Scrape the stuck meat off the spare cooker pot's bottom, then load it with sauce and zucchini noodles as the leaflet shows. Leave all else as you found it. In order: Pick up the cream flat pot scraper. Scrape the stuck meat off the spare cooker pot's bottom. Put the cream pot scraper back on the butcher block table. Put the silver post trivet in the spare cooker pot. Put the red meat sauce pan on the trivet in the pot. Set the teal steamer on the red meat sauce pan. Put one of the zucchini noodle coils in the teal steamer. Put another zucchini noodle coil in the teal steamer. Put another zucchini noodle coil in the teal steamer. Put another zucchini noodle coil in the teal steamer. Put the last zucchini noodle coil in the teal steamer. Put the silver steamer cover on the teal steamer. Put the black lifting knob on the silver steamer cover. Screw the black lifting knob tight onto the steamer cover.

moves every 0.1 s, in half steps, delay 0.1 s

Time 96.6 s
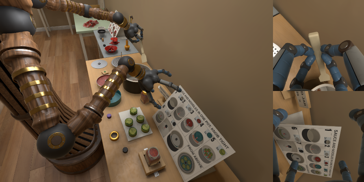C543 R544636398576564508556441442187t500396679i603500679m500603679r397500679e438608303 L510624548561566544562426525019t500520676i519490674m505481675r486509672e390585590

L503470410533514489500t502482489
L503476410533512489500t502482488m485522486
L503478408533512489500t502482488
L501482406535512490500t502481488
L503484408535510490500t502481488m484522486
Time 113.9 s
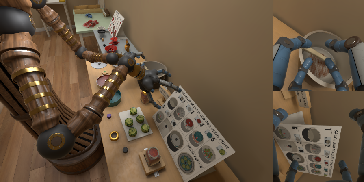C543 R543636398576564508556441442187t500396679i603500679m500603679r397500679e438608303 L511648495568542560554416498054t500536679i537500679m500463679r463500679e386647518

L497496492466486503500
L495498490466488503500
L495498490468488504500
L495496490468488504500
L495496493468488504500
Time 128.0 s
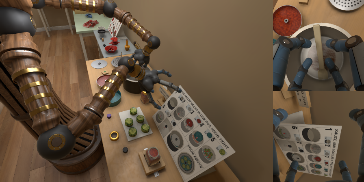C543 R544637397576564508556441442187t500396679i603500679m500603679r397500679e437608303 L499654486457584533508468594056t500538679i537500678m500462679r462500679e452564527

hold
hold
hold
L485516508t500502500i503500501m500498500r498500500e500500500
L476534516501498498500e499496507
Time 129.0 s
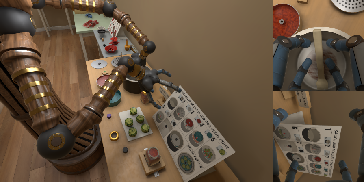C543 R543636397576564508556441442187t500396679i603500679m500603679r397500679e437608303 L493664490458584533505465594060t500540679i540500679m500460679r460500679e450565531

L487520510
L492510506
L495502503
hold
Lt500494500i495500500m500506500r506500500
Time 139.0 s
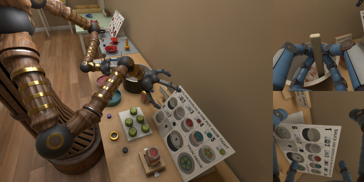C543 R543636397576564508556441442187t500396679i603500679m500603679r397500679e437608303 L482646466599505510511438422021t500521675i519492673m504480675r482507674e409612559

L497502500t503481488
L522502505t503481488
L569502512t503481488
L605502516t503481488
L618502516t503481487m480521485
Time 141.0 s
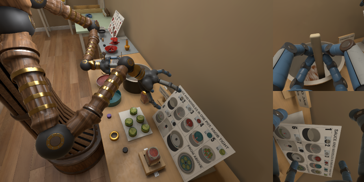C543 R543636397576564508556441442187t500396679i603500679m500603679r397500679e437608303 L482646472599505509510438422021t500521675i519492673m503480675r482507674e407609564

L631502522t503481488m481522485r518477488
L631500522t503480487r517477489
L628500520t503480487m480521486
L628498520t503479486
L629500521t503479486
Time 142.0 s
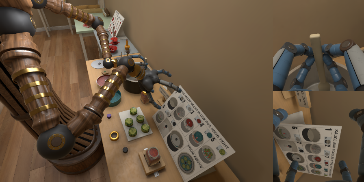C543 R543636397576564508556441442187t500396679i603500679m500603679r397500679e437609303 L517646480599506510511438422022t500521675i519492673m503480675r481507674e416600562

L372502499t503481488m481523484
L375502499t503481488
L372502499t503481488r519477487
L428500504t503481488
L528502513t503481488
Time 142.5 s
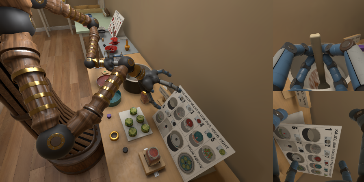C543 R543636397576564508556441442187t500396679i603500679m500603679r397500679e437609303 L484646479599505509510438422022t500521675i519492673m503480675r481507674e404605569

L601502520t503481488
L624504521t503480487m481522485r518477488e529480491
L624500521t503480487
L619498520t503480487r517477489
L618498522t503479487m481521486
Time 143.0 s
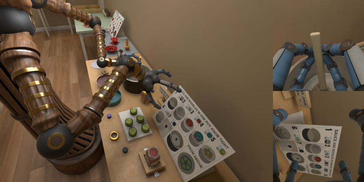C543 R544637397576564508556441442187t500396679i603500679m500603679r397500679e437608303 L512646484599506510512439422021t500521675i520493674m504480674r482507673e410601567

L621500522t503480487
L594500517t503480487
L542500509t503479487
L506498505t503479486
Lt503479486
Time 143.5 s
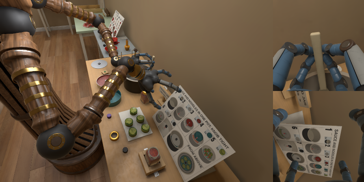C543 R544637397576564508556441442187t500396679i603500679m500603679r397500679e437608303 L534646488599506510512439422021t500522676i519493674m504480674r482507673e418596563

Lt503480487
L469500500t503480487
L415500498t503480487
L374502500t503480487
L361504500t503481488m481522485r518477488
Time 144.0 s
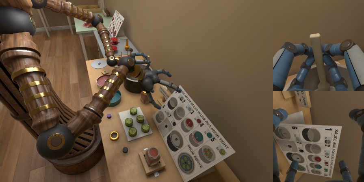C543 R544637397576564508556441442187t500396679i603500679m500603679r397500679e437608303 L523646488599506510511439422022t500521675i519492673m503480675r481507674e415597566

L361502500t503481488
L362500498t503481488
L365502498t503481488m481523484
L365502498t503481488
L421500503t503481488
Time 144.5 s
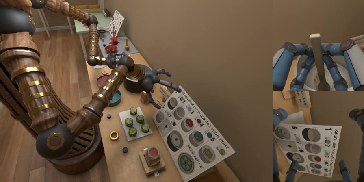C543 R543636397576564508556441442187t500396679i603500679m500603679r397500679e437608303 L482646487599505509510438422022t500521675i519492673m503480675r481507674e399602575

L526502512t503481488
L604504517t503481488
L628502520t503480487m481522485
L627500521t503480487
L624498521t503479486m481521486
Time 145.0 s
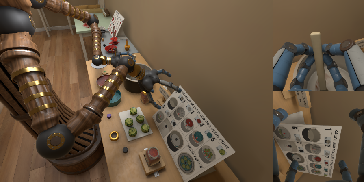C543 R544637397576564508556441442187t500396679i603500679m500603679r397500679e437608303 L505647491599506510512439422021t500522676i520493674m504480674r482507673e406597573

L622498520t503479486
L624498521t503479486
L569498514t503479487
L469500505t503480487
L396500498t503480487
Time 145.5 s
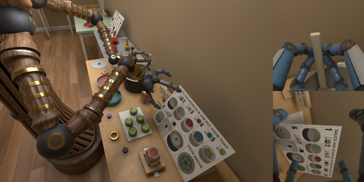C543 R544637397576564508556441442187t500396679i603500679m500603679r397500679e437608303 L527646495599506510512439422022t500521676i520493674m503480674r482507674e414593569

L375502498t503480487m481522485
L376502497t503481488m481523484
L379502497t503481488
L380502495t503481488
L379502494t503481488
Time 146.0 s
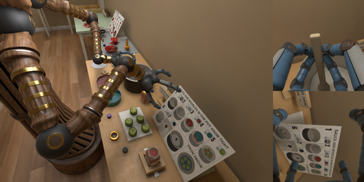C543 R543636397576564508556441442187t500396679i603500679m500603679r397500679e437608303 L495646494599505509510438422022t500521675i519492673m503480675r481507674e402596577

L429500500t503481488
L520500507t503481488r519477487e501502498
L589502510t503481488
L610502513t503480487r518477488
L609500514t503480487m481521485
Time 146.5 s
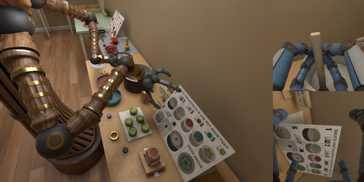C543 R543636397576564508556441442187t500396679i603500679m500603679r397500679e437609303 L496646495599505510511438422022t500522676i520493674m504480674r482507673e399598578

L607498513t503479486
L607498513t503479486r517477489
L607500513t503479487m481521486
L559500508t503480487
L476498500t503479486
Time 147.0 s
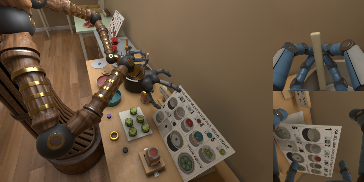C543 R543636397576564508556441442187t500396679i603500679m500603679r397500679e437609303 L525646498599506510512439422022t500521676i520493674m503480674r482507673e411593572

L413500497t503479486
L395502494t503480487
L397502494t503481487m481523484
L399502492t503481488
L399502492t503481488
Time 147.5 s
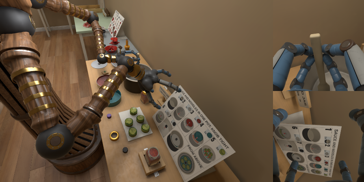C543 R543636397576564508556441442187t500396679i603500679m500603679r397500679e437609303 L504646497599505509511439422022t500521675i519492673m503479675r481507674e404595577

L399502492t503481488
L420500495t503481488
L460500497t503481488r519477488
L487502500t503481488
Lt503481488
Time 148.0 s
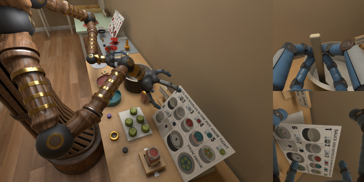C543 R543636397576564508556441442187t500396679i603500679m500603679r397500679e437609303 L486646495599505509510438422022t500521675i519492673m503479675r481507674e396598580

Lt503481488r519477487
L510486501t503481488
L534458500t503481488
L551432499t503481488
L555424497t503481488
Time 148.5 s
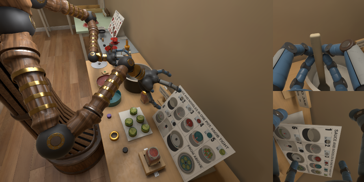C543 R543636398576564508556441442187t500396679i603500679m500603679r397500679e437609303 L491640495599505510511439422022t500521675i519492674m503479675r481507674e398596580

L551422499t503481488
L550422500t503481488
L550422503t503481488
L550422503t503481488
L550422503t503481488
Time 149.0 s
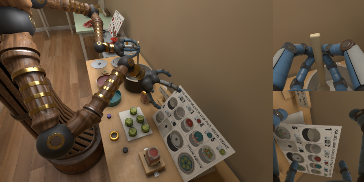C543 R543636397576564508556441442187t500396679i603500679m500603679r397500679e437609303 L508618495599506510511438422022t500521675i519492674m503479675r481507674e407581581

L550422503t503481488
L538440501t503481488e516470500
L516470500t503481488
Lt503481488
Lt503481488
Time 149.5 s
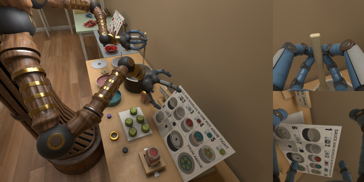C543 R543636397576564508556441442187t500396679i603500679m500603679r397500679e437609303 L517605495599506510511439422022t500521675i519492674m503479675r481507674e410574582

Lt503481488
Lt503481488
L499506502t503481488
L500540503t503481488
L499576504t503481488
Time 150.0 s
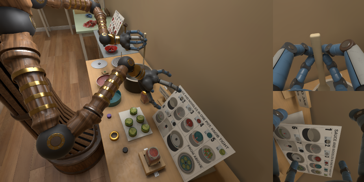C543 R543636397576564508556441442187t500396679i603500679m500603679r397500679e437609303 L517607495599505510511438422022t500521675i519492674m503479675r481507674e410575582

L499592504t503481488
L502596504t503481488
L502596504t503481488
L500592506t503481488
L499578504t503481488
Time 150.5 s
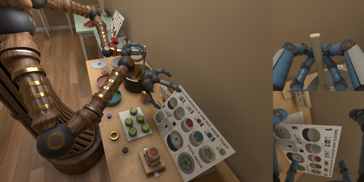C543 R543636397576564508556441442187t500396679i603500679m500603679r397500679e437609303 L518633496599505510511439422022t500521675i519492674m503479675r481507674e409587577

L502560504t503481488
L502542504t503481488
L502526504t503481488
L499514504t503481488
Lt503481488
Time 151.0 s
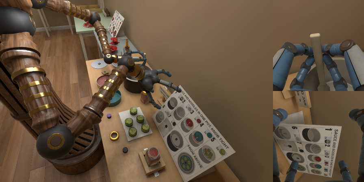C543 R543636397576564508556441442187t500396679i603500679m500603679r397500679e437609303 L519646497599505510511438422022t500521675i519492674m503479675r482507674e408595573

Lt503481488
Lt503481488
L493502502t503481488
L467502498t503481488
L437502496t503481488
L423502495t503481488
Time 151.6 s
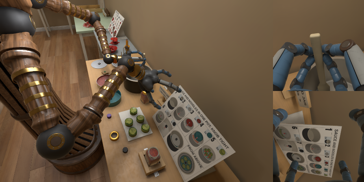C543 R544637397576564508556441442187t500396679i603500679m500603679r397500679e437609303 L517646497599505510511438422022t500521675i519492674m503479675r481507674e407595574

L421500493t503481488m481524483
L421500493t503481488
L423500495t503481488
L424502493t503481488
L434502494t503481488
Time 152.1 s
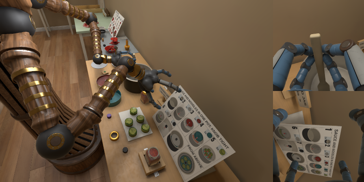C543 R543636397576564508556441442187t500396679i603500679m500603679r397500679e437609303 L496646495599505509510439422022t500521675i519492673m503479675r481507675e399598578

L492500501t503481488
L553500506t503481488
L583502510t503481488
L587502512t503480487m481523484
L587500512t503479486m481522485r518477488
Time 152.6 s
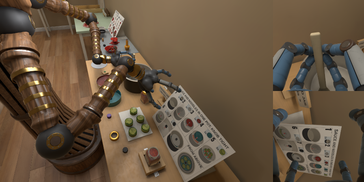C543 R543636397576564508556441442187t500396679i603500679m500603679r397500679e437609303 L499646495599505510511438422022t500522676i520493674m503480674r482507674e401597577

L585500512t503479486
L585498512t503479487r517477489
L575498511t503479486
L512498505t503479487
L443498499t503479487
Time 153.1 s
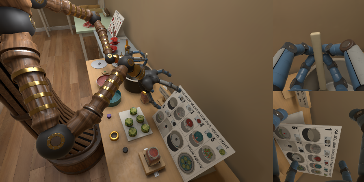C543 R543636397576564508556441442187t500396679i603500679m500603679r397500679e437609303 L523647498599506510512439422022t500522676i520493674m503480674r482507673e410594572

L409500496t503480487
L406504496t503480487r518477488
L407504495t503481487r519477487
L407502495t503481488
L407502495t503481488m481524483
